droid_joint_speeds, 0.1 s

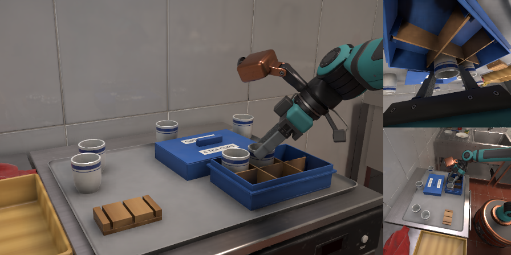R joints -6 2 107 42 55 -78, 721 197 926, 28 58 -76, -90 44 0, 55. Camera -2 487 1211, 94 -18 -30, -18 -98 2

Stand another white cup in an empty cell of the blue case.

[0.01, 0.01, 0.00, 0.00, 0.00, -0.01, 0.41]
